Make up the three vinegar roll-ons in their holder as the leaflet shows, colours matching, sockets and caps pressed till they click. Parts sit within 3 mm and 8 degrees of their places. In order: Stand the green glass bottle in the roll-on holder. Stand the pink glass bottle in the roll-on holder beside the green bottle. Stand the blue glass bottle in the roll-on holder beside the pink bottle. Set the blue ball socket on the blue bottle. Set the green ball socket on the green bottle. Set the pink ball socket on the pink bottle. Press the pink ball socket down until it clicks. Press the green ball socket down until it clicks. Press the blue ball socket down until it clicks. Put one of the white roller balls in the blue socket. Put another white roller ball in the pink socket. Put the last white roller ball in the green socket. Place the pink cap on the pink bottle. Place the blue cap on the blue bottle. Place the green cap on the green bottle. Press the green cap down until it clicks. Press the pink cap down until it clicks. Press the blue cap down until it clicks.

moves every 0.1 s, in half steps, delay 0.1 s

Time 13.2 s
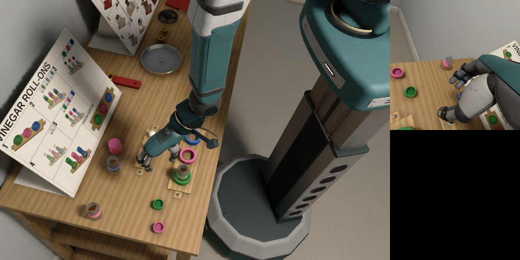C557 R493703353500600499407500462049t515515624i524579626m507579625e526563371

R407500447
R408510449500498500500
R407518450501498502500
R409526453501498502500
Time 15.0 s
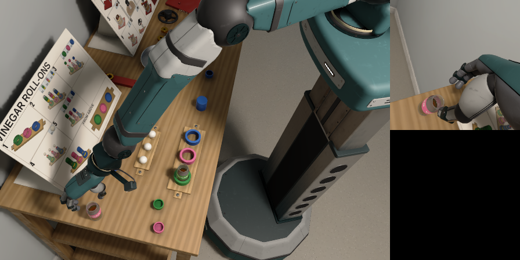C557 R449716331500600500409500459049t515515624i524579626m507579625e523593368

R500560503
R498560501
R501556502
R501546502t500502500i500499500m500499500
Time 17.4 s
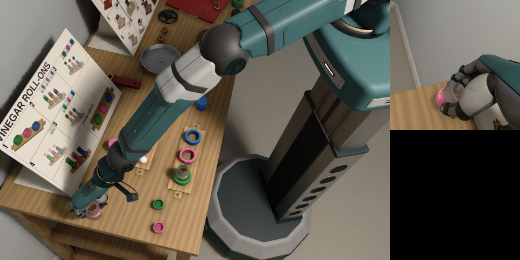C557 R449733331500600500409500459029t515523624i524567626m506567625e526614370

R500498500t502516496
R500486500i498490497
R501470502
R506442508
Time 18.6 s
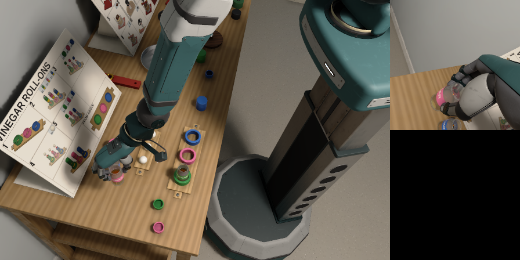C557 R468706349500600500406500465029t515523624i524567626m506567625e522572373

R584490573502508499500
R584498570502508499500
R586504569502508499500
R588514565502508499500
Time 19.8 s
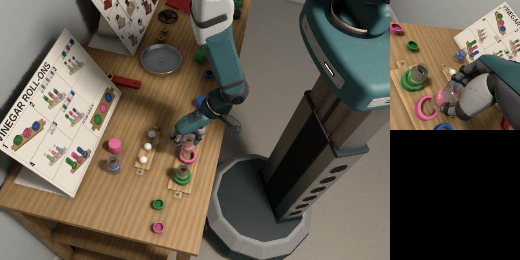C557 R515720380499600500402500479029t515523624i524567626m506567625e517581385

R503522500
R500510500
hold
hold
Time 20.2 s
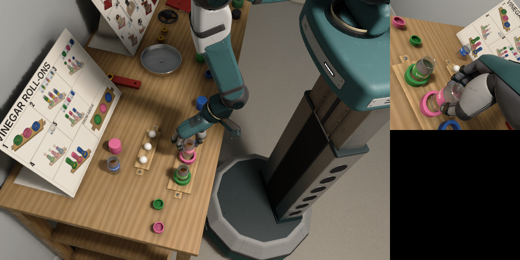C557 R515724381500600500402500479029t515523624i524567626m506567625e517587385

hold
R500502500499502498500
R499504498
R499508498497504500500
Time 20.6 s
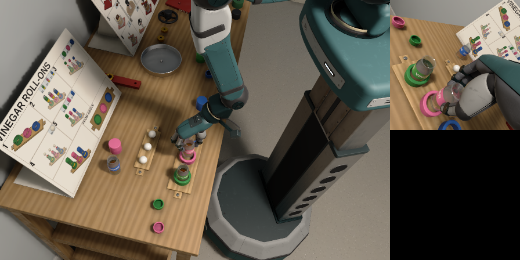C557 R515724381500600500402500479029t515523624i524567626m506567625e517587385

R500510500497504500500
R503514500
R503518500499502498500
R500520500
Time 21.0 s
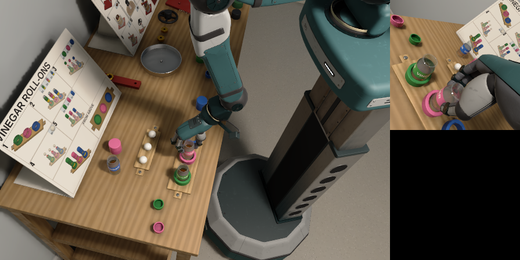C557 R516727380500600498402500481029t515523624i524567626m506567625e517589385

R498522501
R501518502
R500510500
hold
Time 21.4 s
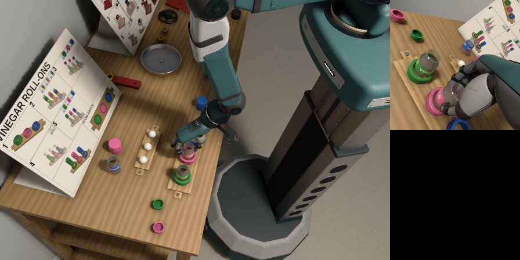C557 R515731380501600498402500482029t515523624i524567626m506567625e517594385

hold
R500500500
hold
Rt502515497i499491498m500495499
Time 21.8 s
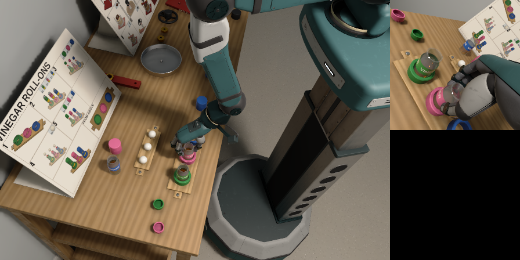C557 R515731380501600498402500482029t515523624i524567626m506567625e517594385

Rt500505499i500497499m500498499
Rt500499500i500501500m500501500
Rt500497500i500503500m500503500
Rt500495500i499505500m500505500
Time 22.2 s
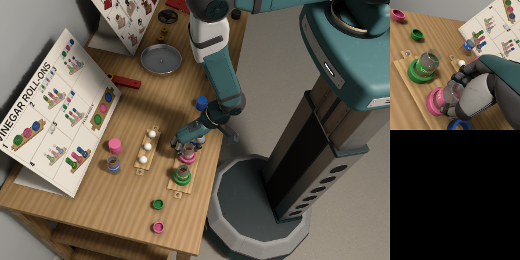C557 R515731380501600498402500482032t515521624i524569626m506569625e517594385

Rt500492500i499510500m500509500
Rt501496500i500508500m500507500
Ri500504500
R500498500t500499500i500502500m500502500
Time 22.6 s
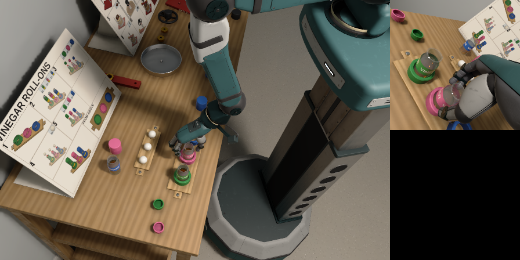C557 R515731380501600498402500482047t515515624i524578626m506577625e517594385

R500488500t500499500m500502500
R500472500
R500450500
R493430498
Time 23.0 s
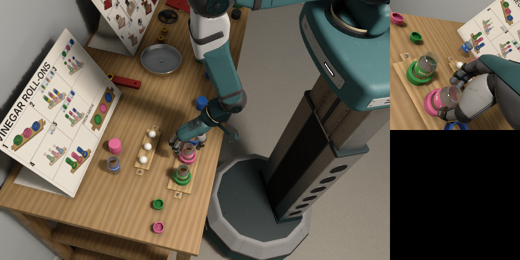C557 R515727380501600498402500482049t515515624i524579626m506579625e517592385

R474418493
R453418487500498500500
R432428484
R418442480502498499500
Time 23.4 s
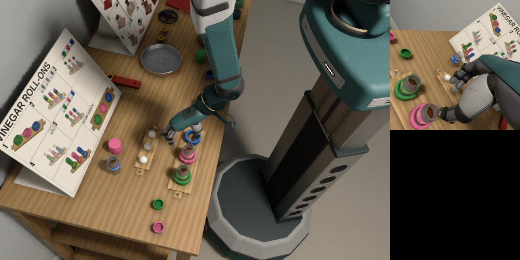C557 R509711379500600498402500481049t515515624i524579626m506579625e518575385

R406458477503498500500
R400472477501498502500
R397486476501498502500
R397496476
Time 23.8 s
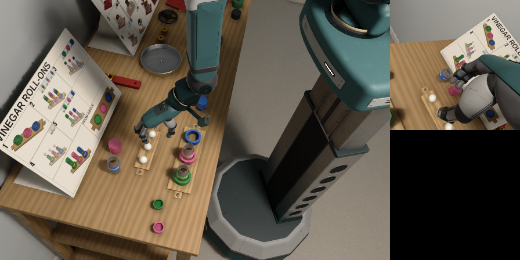C557 R489703374501600499402500480049t515515624i524579626m506579625e521563385

R398510478
R401520478501498502500
R414532481
R428538485
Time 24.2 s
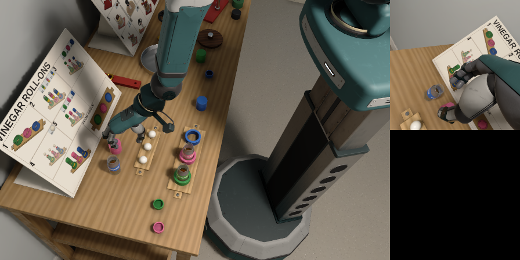C557 R469706370500600500402500479049t515515624i524579626m506579625e520567385

R447540489
R464536494
R482526497
R492518499
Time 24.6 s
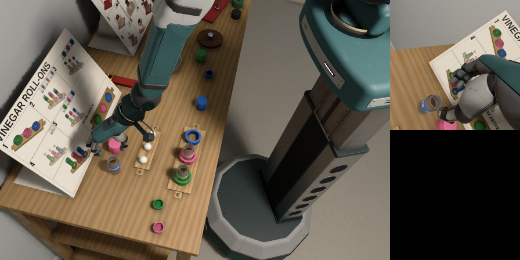C557 R459714368500600500402501479049t515515624i524579626m506579625e518578385

hold
R500504500
hold
hold
R501520502
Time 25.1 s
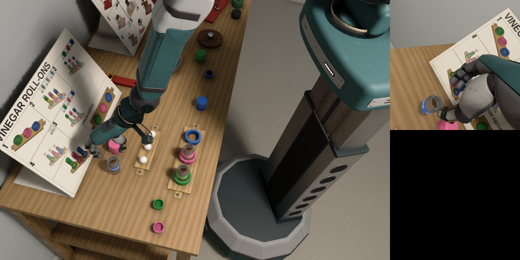C557 R458716368500600500402500479049t515515624i524579626m506579625e517581385

R501540502
R501558502
R500560500
R501556502
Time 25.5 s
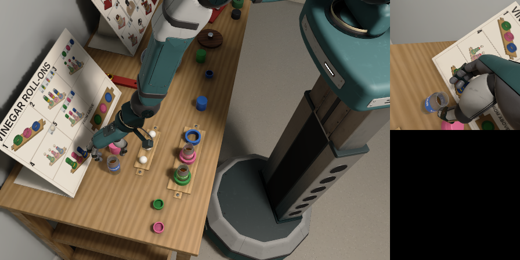C557 R458722368500600500402500479049t515515624i524579626m506579625e517588385

R501544502t500501500i500499500
R500530500t500506500i500497500m500498500
R500518500t500501500i500499499m500500501
Rt500507499i500496499m500496499
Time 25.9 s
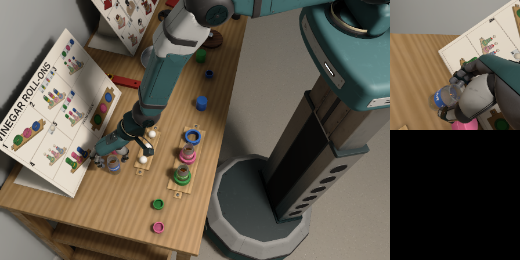C557 R458732368500600500402500479047t515516624i524578626m506579625e518598385

Rt500498500i501500500m500499500
Rt500498500i500501500
Rt500503500i500496500m500496500
Rt500504500
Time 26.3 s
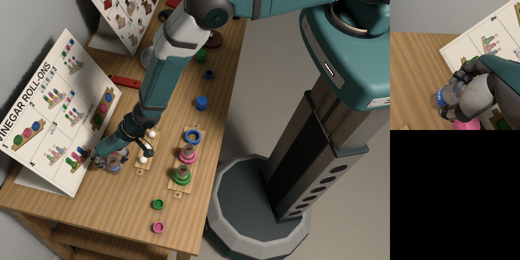C557 R458733368500600500402500479044t515517624i524577625m506577625e518599385

Rt500504500m500495500
Rt500503500i500496500m500496500
Rt500503500i500496500m500496500
Rt500503500i500496500m500496500
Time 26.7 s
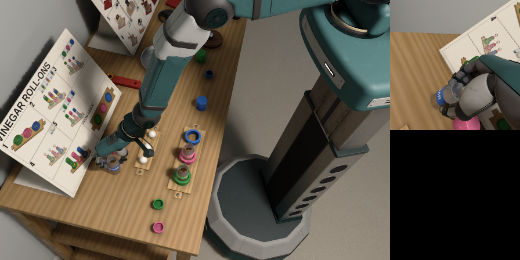C557 R458733368500600500402500479034t515522624i524571625m506571625e518599385

Rt500499500i500501500m500496500
Rt500501500i499500500m500501500
Rt501509498i499496499m500498499
Rt501516497i499492499m500495498
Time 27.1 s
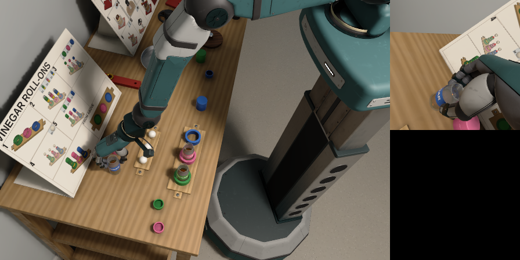C557 R458733368500600500402500479033t515522624i523570625m506569625e518599385

Rt501514497i500493499
Rt501513497i500492498m500493498
Rt501513497
Rt501514497i499492498
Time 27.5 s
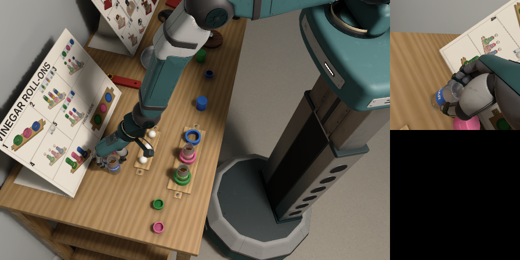C557 R458733368500600500402500479030t515524624i524569625m507568625e518599385

hold
R500492500t501515496
R500480500t502516496m499493498
R504456502i499492498
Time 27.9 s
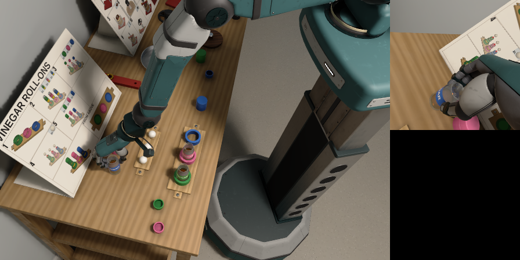C557 R458732368500600500402500479030t515524624i524569625m507568625e518598385

R511430504i499491498
R527414511t502517496m500492498
R548412517500502500500t502519495i499490498m500492497
R567422525
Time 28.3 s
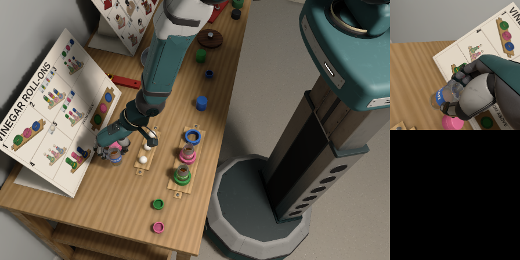C557 R462718370499600500402499479029t515524624i524569625m506568625e517585385

R581438532500504497500
R589452538500504497500
R593462543502506499500
R595474549500506500500
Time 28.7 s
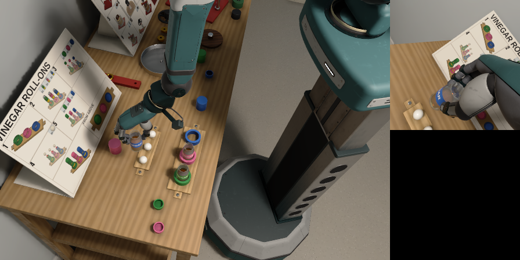C557 R479705376500600500402500481029t515524624i524569625m506568625e519567387

R595488551500508500500
R593502555500510497500
R593514555500512497500
R590528555500512500500
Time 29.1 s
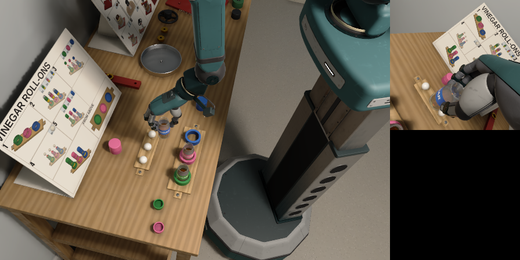C557 R498703386500600500401500488029t515524624i524569625m506568625e520563392

R586540553500512500500
R575550550502512499500
R560556541502512499500
R541558528500510500500
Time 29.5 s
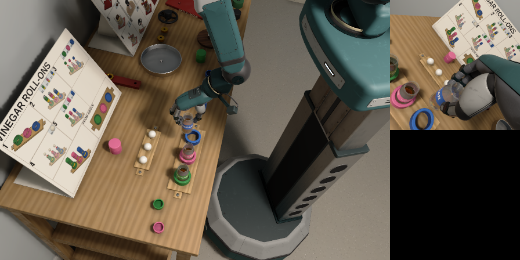C557 R515712396500600500400500496029t515524624i524569625m506568625e517574399

R523554515
R509544508
R503530503
R501516502
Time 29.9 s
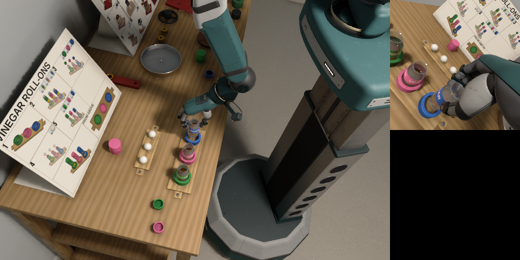C557 R519722399500600500400500500029t515524624i524569625m506568625e515587403

R500506500
hold
hold
hold
